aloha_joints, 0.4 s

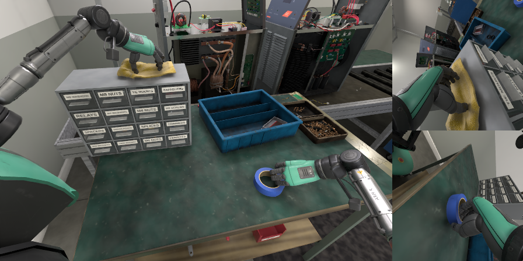R joints 44 10 -28 47 -106 80 47, 557 -62 22, 42 34 -85, -61 79 1, 11, tips 16 35 124, 21 60 126, 4 61 126, -13 67 121, -28 56 109. L joints 57 69 -34 80 82 -64 -50, 571 482 329, 36 31 -88, -73 68 -6, 66, tips 15 -7 125, 22 -88 126, 4 -87 125, -13 -87 122, -27 -89 109. Torso joints 424. Camera 76 37 581, 68 34 -65, 45 -89 0
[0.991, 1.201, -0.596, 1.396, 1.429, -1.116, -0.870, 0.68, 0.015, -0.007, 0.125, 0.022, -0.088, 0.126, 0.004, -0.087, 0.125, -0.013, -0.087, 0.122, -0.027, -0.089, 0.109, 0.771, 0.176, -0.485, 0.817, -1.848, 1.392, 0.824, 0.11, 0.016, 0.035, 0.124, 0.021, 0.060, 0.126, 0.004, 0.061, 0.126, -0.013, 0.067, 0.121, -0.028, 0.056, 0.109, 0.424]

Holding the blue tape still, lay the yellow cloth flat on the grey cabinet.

[1.088, 1.089, -0.603, 1.171, 1.425, -1.173, -1.063, 0.37, 0.016, -0.028, 0.123, 0.021, -0.076, 0.126, 0.004, -0.080, 0.125, -0.013, -0.080, 0.122, -0.027, -0.082, 0.110, 0.775, 0.173, -0.487, 0.810, -1.849, 1.392, 0.823, 0.00, 0.017, 0.063, 0.112, 0.020, 0.043, 0.120, 0.004, 0.052, 0.122, -0.012, 0.066, 0.121, -0.028, 0.057, 0.109, 0.424]
